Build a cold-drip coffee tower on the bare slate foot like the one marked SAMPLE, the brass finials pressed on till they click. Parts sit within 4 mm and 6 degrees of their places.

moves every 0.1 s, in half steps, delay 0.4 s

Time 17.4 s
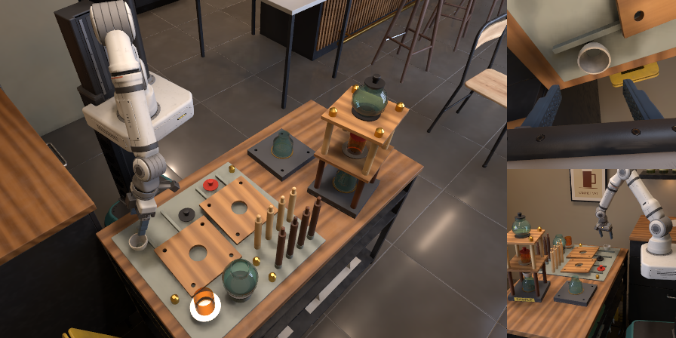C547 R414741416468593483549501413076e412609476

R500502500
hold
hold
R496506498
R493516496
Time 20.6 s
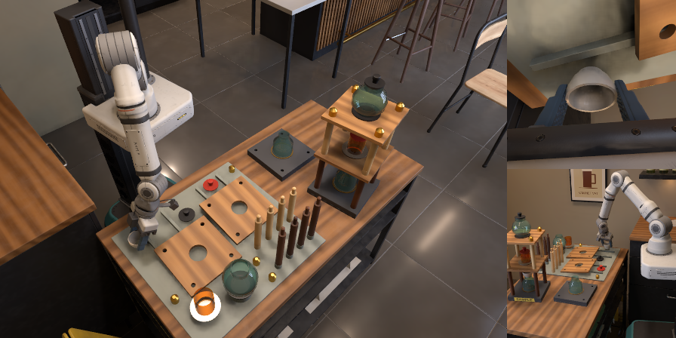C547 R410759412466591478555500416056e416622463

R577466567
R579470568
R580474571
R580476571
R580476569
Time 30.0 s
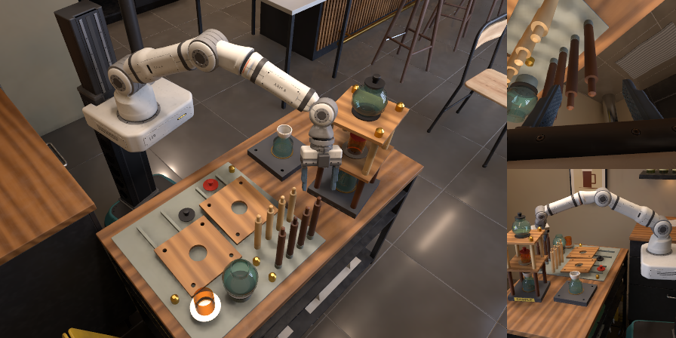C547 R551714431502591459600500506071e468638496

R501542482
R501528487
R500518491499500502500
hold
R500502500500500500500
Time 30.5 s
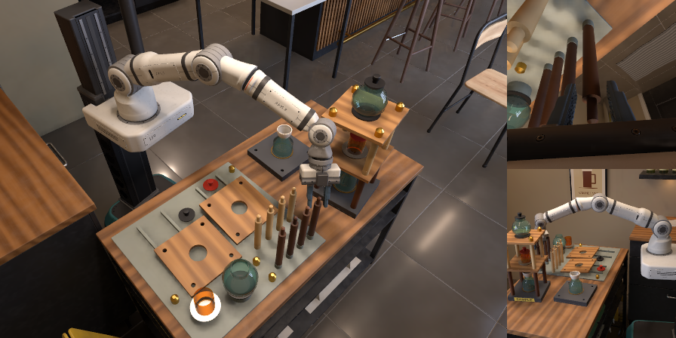C547 R551727425502591460600500506037e471646491

hold
hold
R500500500500500500463
hold
hold
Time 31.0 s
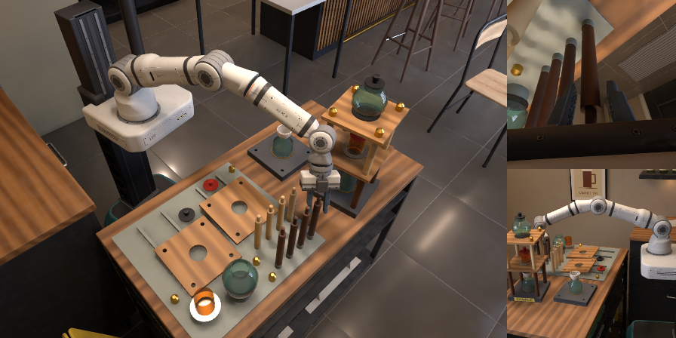C547 R551731423502591459600501506037e472651490

R499498502
hold
hold
R500498500
R500488500
R500476500
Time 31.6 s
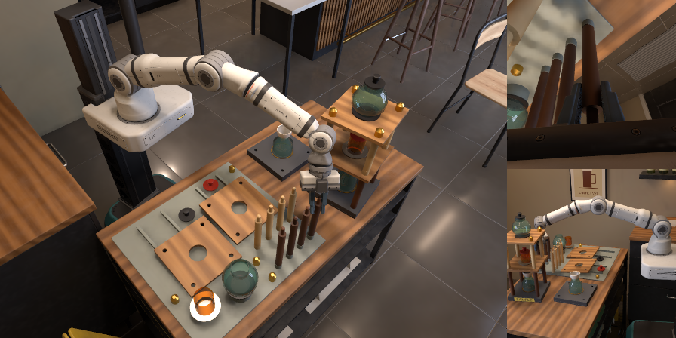C547 R551731423502591459600501506021e472650490

R500464500
R499454502
R497434505
R495414513
R490402526
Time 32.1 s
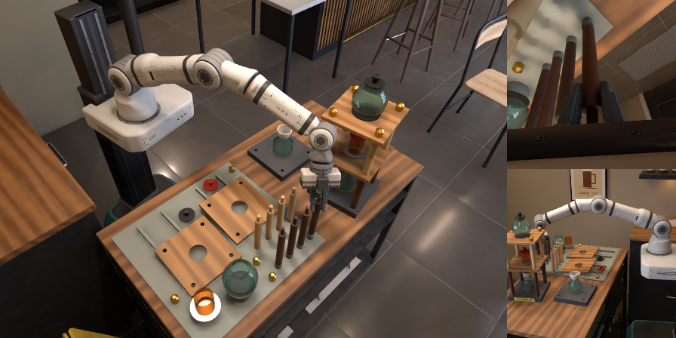C547 R551728423502591459600501506021e472649490

R485402540
R483404552
R480410565
R479422575
R478430581
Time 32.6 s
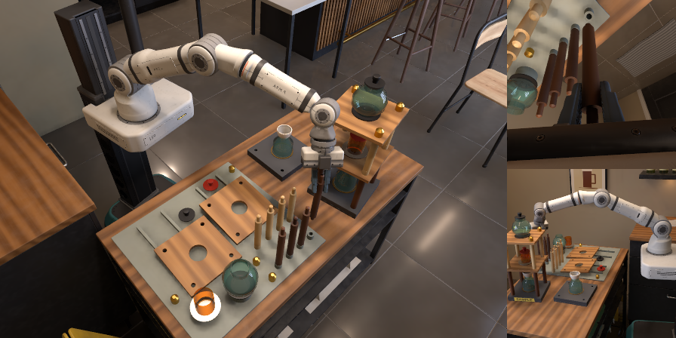C547 R550707427502591459600500506021e468640493

R479442591
R483452598
R488468605
R493480608
R500496607
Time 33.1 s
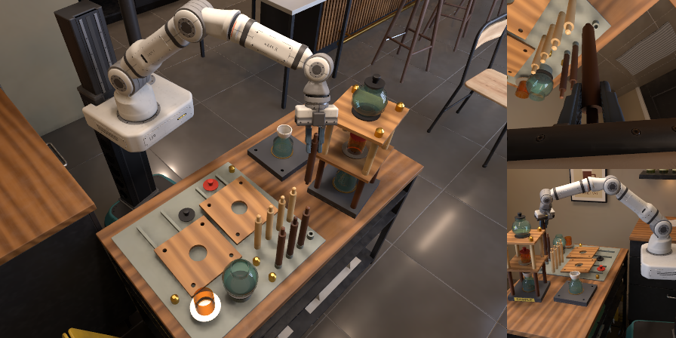C547 R544685446502591459600500506021e459620505

R505510608
R512526607
R518536604
R524546598
R527552592
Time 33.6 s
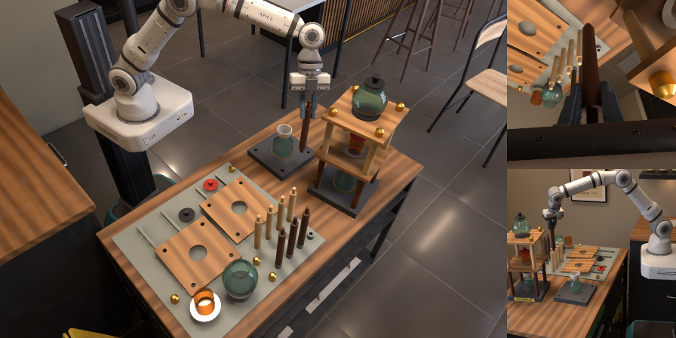C547 R542680475502591459600500506021e452609519

R529558589
R532562584
R534564578
R533564573
R528556561
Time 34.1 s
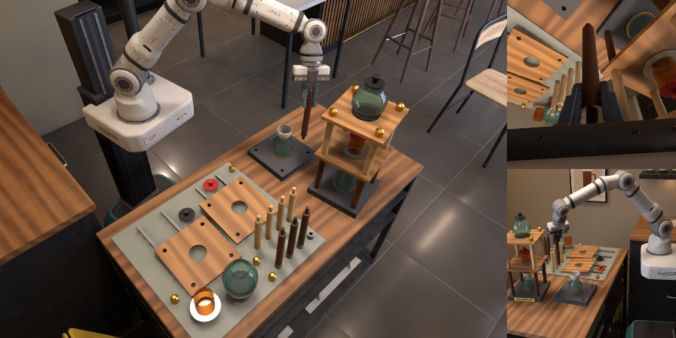C547 R546689499502591459600501506021e456610531

R524544548
R515530531
R508518518
R502508508
hold
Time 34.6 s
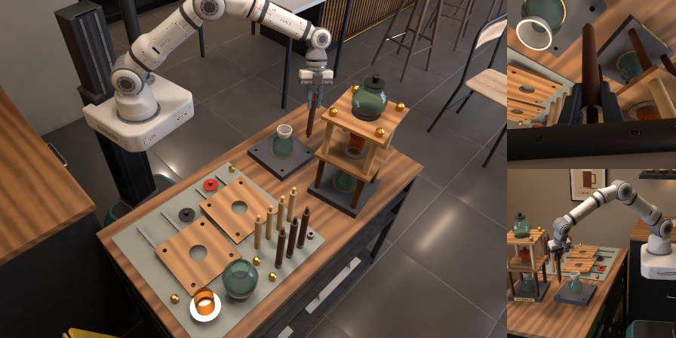C547 R555706520501591459600501506021e466620539

hold
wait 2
R501510494
R501522487
R500540479
R499550477
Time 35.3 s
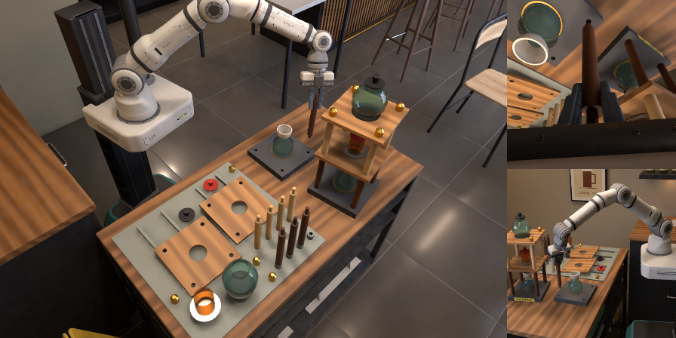C547 R557711525502591459600501506021e469624542

R499550481
R500540491
R499528497
R498520499
R500518500
